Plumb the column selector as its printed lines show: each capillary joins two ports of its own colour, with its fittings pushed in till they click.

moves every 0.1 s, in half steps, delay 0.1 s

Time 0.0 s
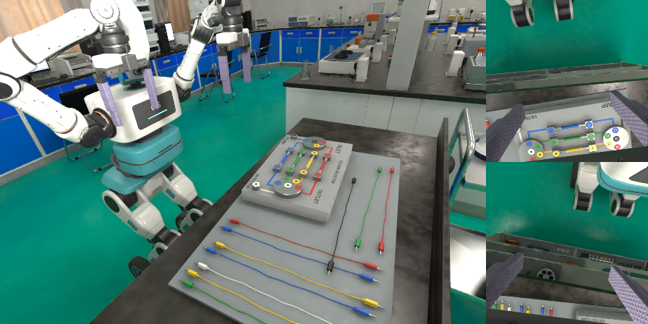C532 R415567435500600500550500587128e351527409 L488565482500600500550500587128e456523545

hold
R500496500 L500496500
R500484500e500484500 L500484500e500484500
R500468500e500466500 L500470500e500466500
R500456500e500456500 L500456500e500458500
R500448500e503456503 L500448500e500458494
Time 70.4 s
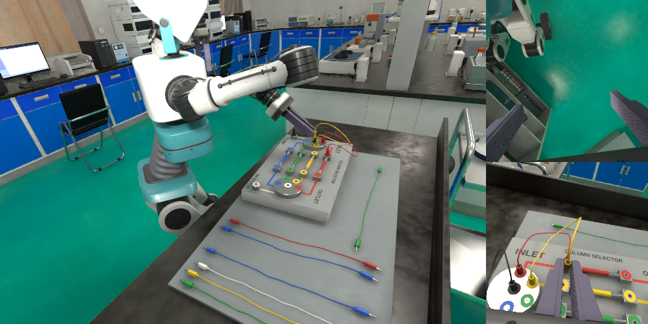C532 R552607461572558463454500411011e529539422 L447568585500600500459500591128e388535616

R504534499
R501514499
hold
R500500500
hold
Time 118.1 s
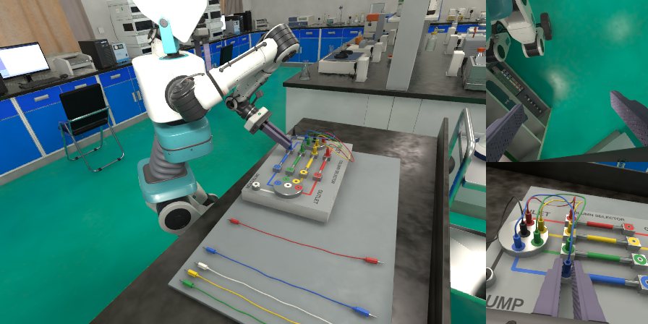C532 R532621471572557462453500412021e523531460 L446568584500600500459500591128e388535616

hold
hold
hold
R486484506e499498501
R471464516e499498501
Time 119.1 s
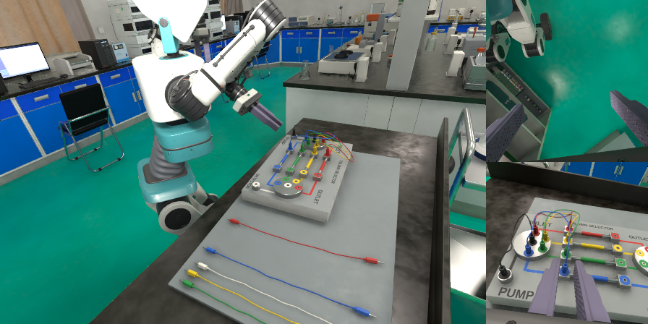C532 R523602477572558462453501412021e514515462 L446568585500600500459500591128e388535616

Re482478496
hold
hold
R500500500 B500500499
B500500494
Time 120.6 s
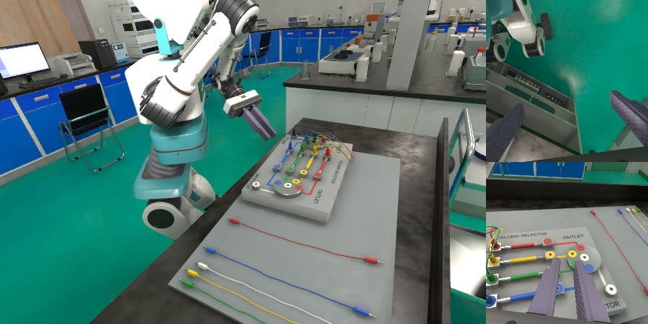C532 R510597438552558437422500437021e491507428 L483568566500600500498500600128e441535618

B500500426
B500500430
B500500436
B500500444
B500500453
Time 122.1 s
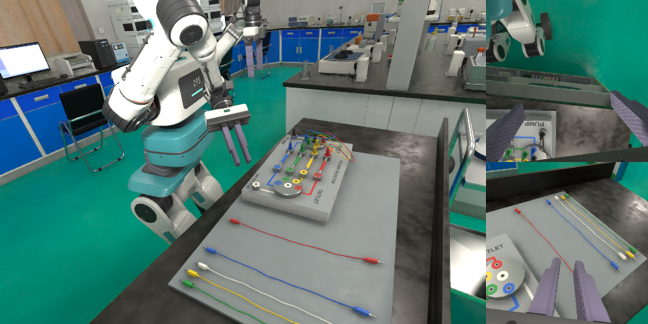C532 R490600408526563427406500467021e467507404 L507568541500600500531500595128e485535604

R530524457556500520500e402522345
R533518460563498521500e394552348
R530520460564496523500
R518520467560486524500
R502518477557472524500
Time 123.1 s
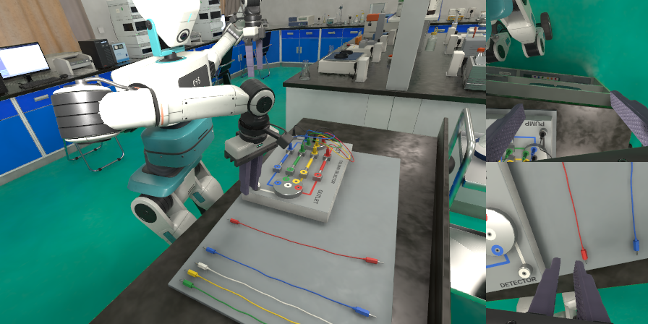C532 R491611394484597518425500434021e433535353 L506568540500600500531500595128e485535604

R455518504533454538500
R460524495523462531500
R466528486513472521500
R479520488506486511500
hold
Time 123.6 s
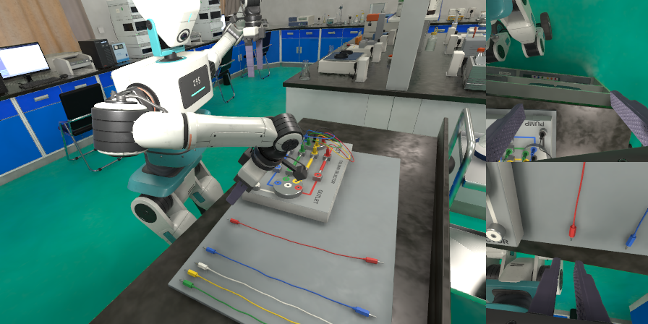C532 R481617393450582528451500413021e444543355 L507568540500600500531500595128e485535604

hold
hold
R501532499499498499500e509504503
R500564500e514518503
R500572500e513526501
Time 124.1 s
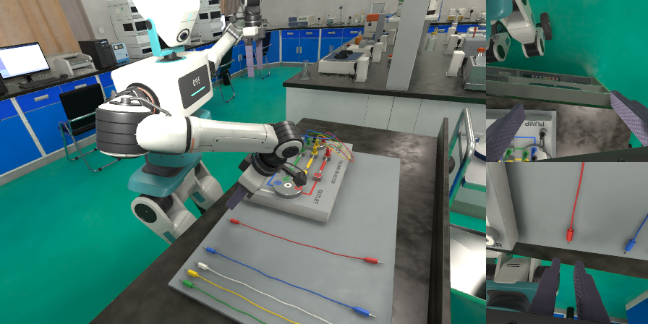C532 R480622393450582527452500412021e445543355 L506568541500600500531500595128e485535604

R500564500e514524503
R500550500
R500538500
R500526500
R500516500
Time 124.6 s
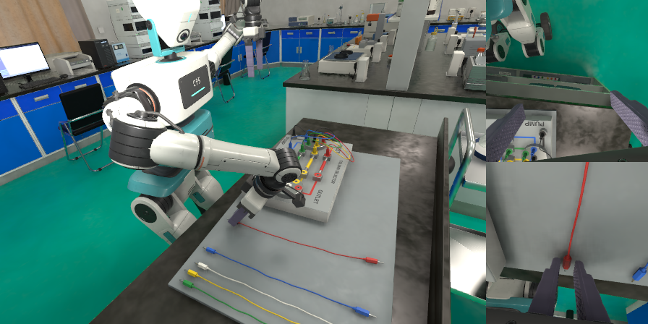C532 R480636393450582527452500412021e448549355 L507568540500600500531500595128e485535604

R500508500
hold
hold
R500504500500500500479
hold
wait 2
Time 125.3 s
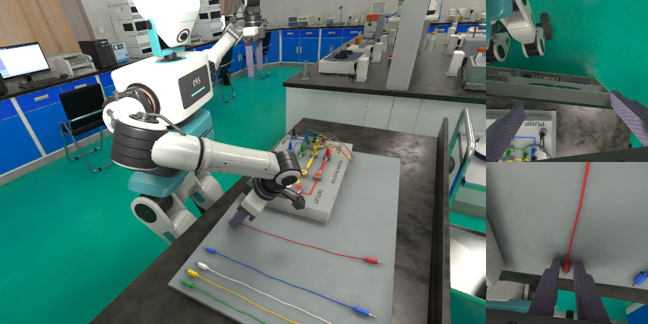C532 R480637393450582527452500412011e449550356 L506568541500600500531500595128e485535604

R500504500
hold
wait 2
R506476503
R514448505499500499500
R533422512496500490500
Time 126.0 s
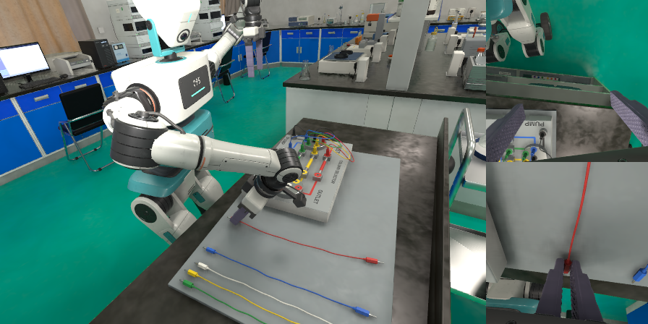C532 R481634393450582527452500412011e448550356 L507568540500600500531500595128e485535604

R553412517491500483500
R571412521484500471500
R581416523477500458500e495434517
R585420524472500448500e490432519
R588426527471500447500e493440521
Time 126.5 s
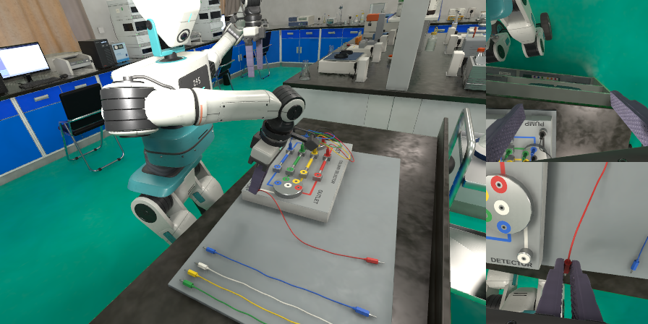C532 R498611398474596513452500412011e448536359 L507568540500600500531500595128e485535604

R594432527471500447500e501444528
R595434528474500447500e505446532
R595436528474498447500
R597440529471498447500
R600452535471500447500
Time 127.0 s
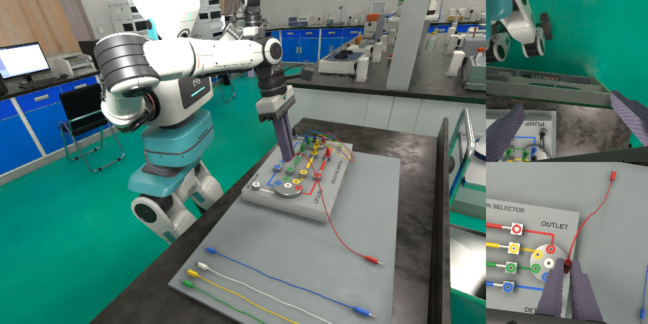C532 R524592406524596487453500412011e449521367 L506568540500600500531500595128e485535604

R597472543472500445500
R575518552471500447500
R551560560474500450500
R527584559479498458500
R512590551485498469500e581544578
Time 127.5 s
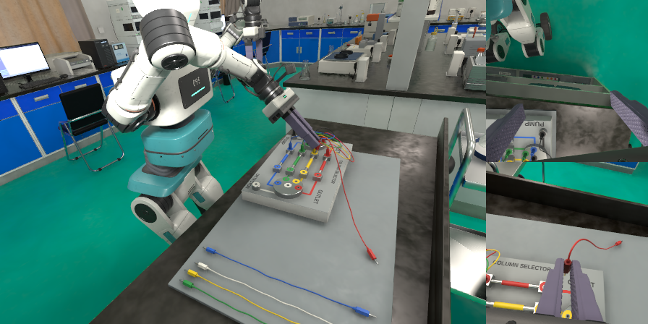C532 R544595420564568465452499412011e463514385 L506568541500600500531500595128e485535604

R511582535493500482500e565548560
R512566520497500492500e545546537
R511552505e527536518
R507540498
R504522496
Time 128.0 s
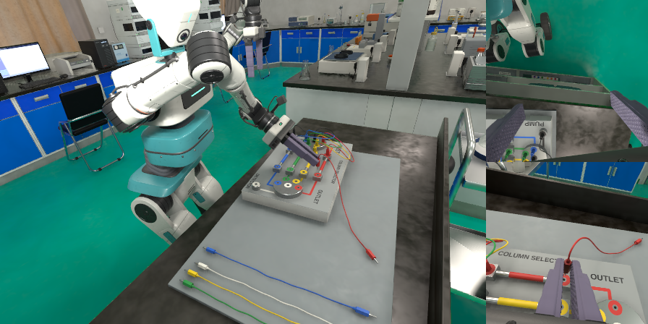C532 R547614426572557461453500412011e478526399 L507568540500600500531500595128e485535604

hold
R500500500
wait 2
R500506500
R500514500
R500514500
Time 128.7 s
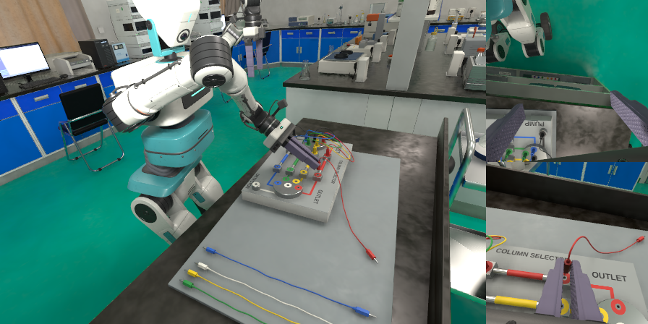C532 R547616426572558462453500412011e479528399 L506568540500600500531500595128e485535604

R500510500
R500508500
R500508500
R500512500
R500516500500500503500
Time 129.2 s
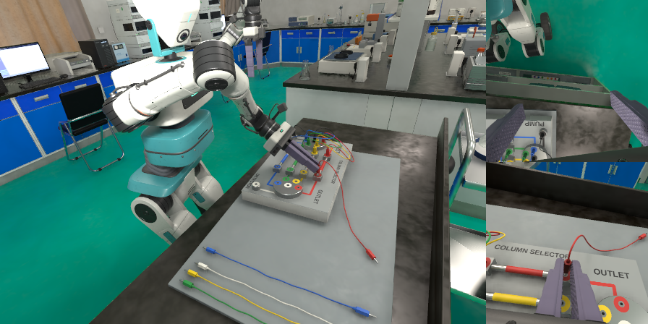C532 R547619426572557461453500412011e480530399 L506568540500600500531500595128e485535604

R497518500501500504500
R497522500503500506500
R496528499
R493528499503500508500
hold
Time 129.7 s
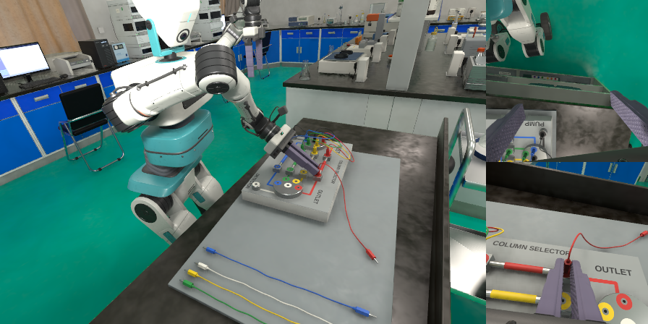C532 R547621426572557461453500412011e481532399 L506568541500600500531500595128e485535604

hold
R497514500501500504500
R500502500501500501510e499492504
R500500500501500501500
R500498500
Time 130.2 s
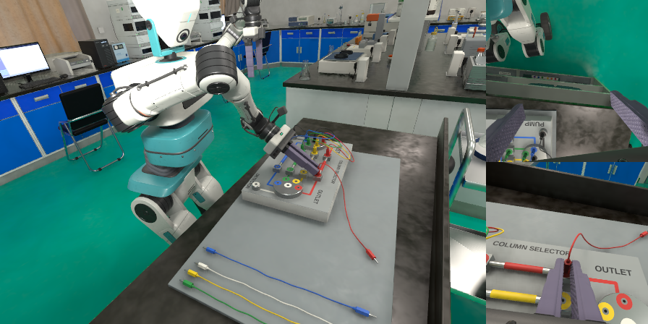C532 R547621426572557461453500412011e481532400 L506568540500600500531500595128e485535604

hold
hold
hold
R483480509
R466454518
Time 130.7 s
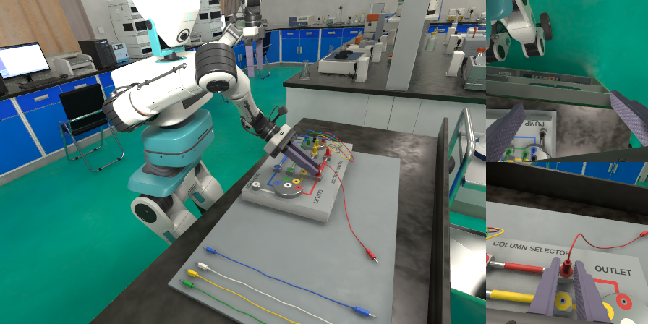C532 R547621426572558461453500412021e481531400 L507568540500600500531500595128e485535604

R462424516500494503500
R466408509503486508500e438426457
R472412492509468522500e402426411
R476428479510452532500
R483454472509448534500e385474397
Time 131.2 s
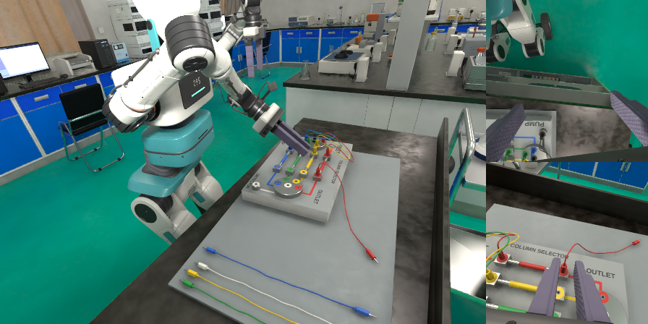C532 R538602428571565472464499407021e467516389 L507568541500600500531500595128e485535604

R490480470505452532500e414496428
R495490470503454531500
R497496466499454530500e469542445
R495502462495452531500e495568448
R495510459491446536500e519576463
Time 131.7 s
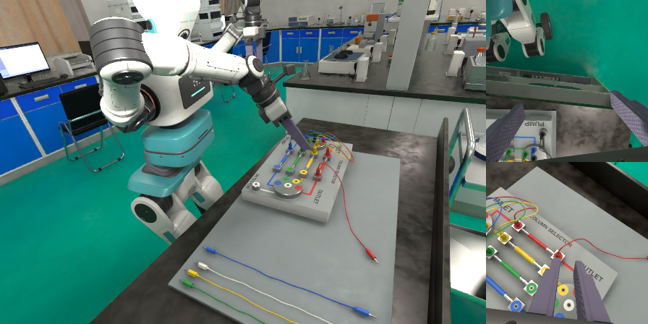C532 R535595420554584504509500400021e446517368 L506568541500600500531500595128e485535604

R498514453488440538500e537554491
R505518449482438539500
R510520446478436537500
R517522442474436533500
R527524437469436529500
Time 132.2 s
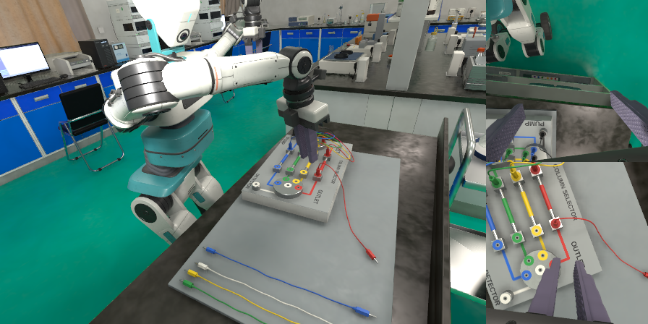C532 R536598407515598512559500419021e457530367 L506568540500600500531500595128e485535604

R536524431465438525500
R543526430462438522500
R547526426459438516500
R551526424456438511500
R552526423456438505500
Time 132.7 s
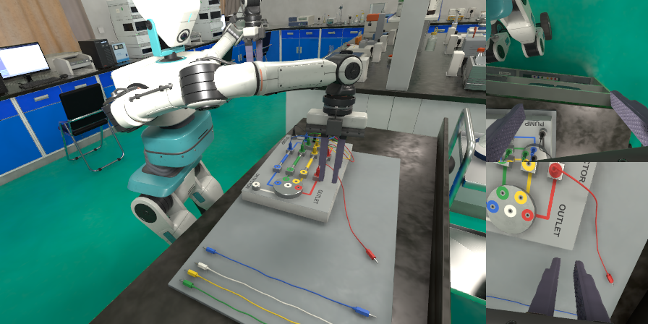C532 R545605389493598483594501466021e477537386 L507568541500600500531500595128e485535604

R552526423456438502500
R551526418460444498500
R549530417466452495500
R542528421476466493500
R533526434487482496500
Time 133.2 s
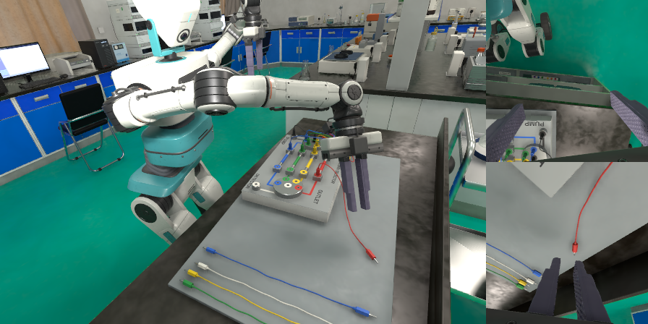C532 R558613368509585449598501518021e480542389 L506568541500600500531500595128e485535604

R519518457494492497500
R508506483
hold
hold
R500506500
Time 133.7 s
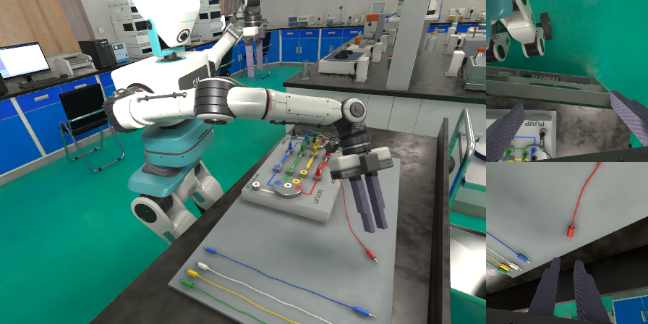C532 R563617359515582445596500526021e480545388 L506568540500600500531500595128e485535604

R500534500500502500500
R500562500500506500500
R503570500
R501562499500504500500
R501550499
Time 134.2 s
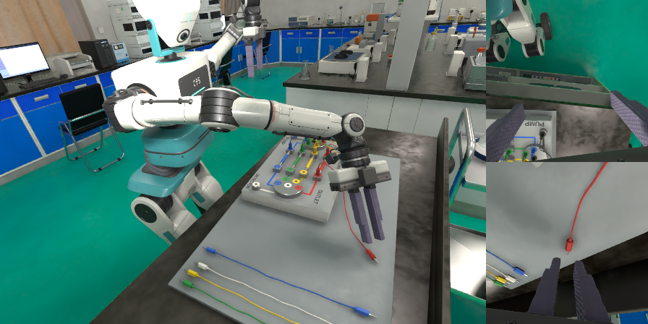C532 R563630358513582444597500523021e482554390 L507568540500600500531500595128e485535604

R501538499
R500526500
R500516500
R500506500
hold
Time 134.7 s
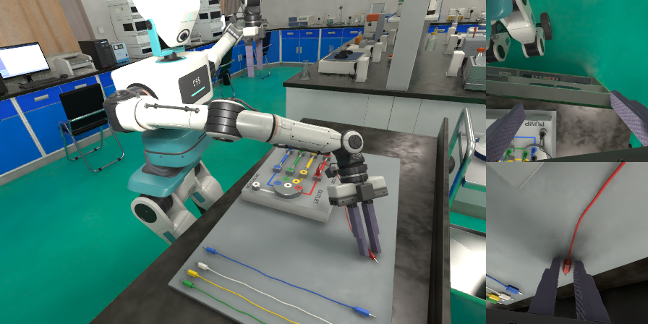C532 R563637358513582444597500523021e483558392 L506568541500600500531500595128e485535604

R500504500
R500504500500500500479
hold
hold
hold
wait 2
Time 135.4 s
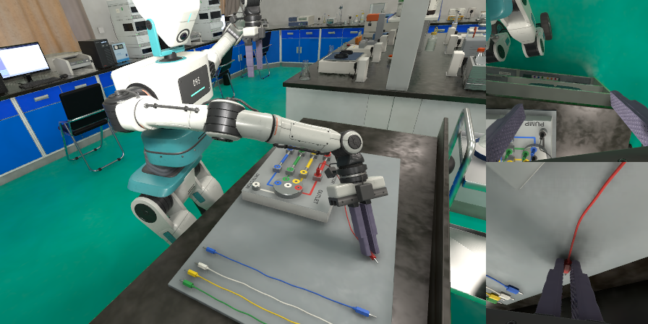C532 R563637358513582444597500523011e483558391 L506568541500600500531500595128e485535604

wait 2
R497476503
R493446510
R481418529
R464410552
R452412570
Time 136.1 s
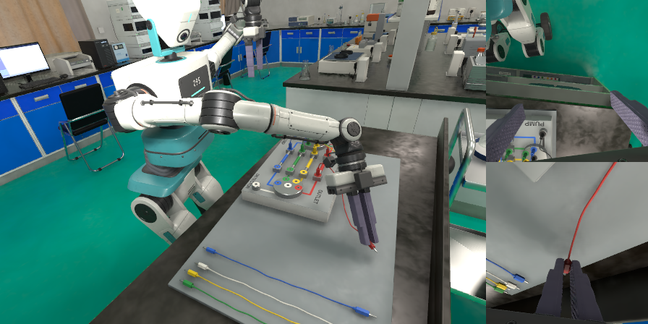C532 R561627361514582444597500523011e481550388 L507568540500600500531500595128e485535604

R446424582504504501500
R449448576516524504500
R457472562528546505500
R471488547537560502500
R478494534540564499500
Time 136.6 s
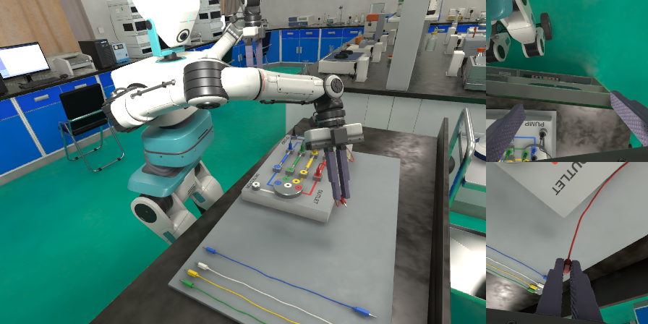C532 R548610382501589455600499500011e478537388 L507568541500600500531500595128e485535604

R481496529539564494500
R484498526538564487500
R484498526535566481500
R482498527535566478500
R482498527532564473500
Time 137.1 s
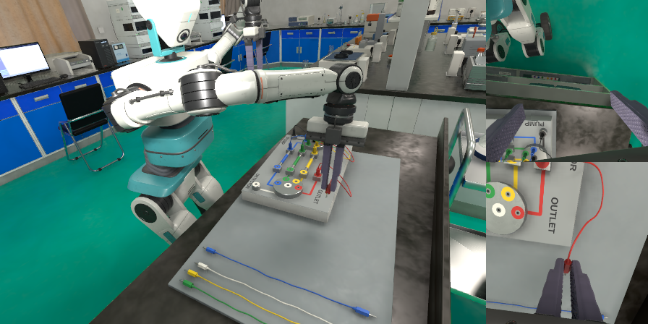C532 R543609388494599488585499447011e474539381 L507568540500600500531500595128e485535604

R482500527528564471500
R482500527525566468500
R484500526521566464500
R482500527516564463500
R481500529511564463500
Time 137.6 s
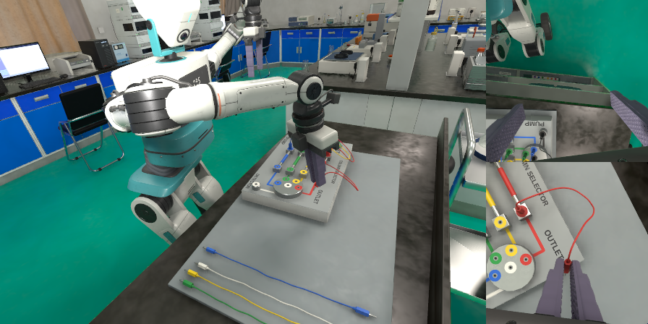C532 R539609396524597508538499408011e453539361 L507568540500600500531500595128e485535604

R481502529506562465500
R482502527501560465500e490516490
R484502526498560465500e521524504
R486502523494560463500
R486500526488562463500
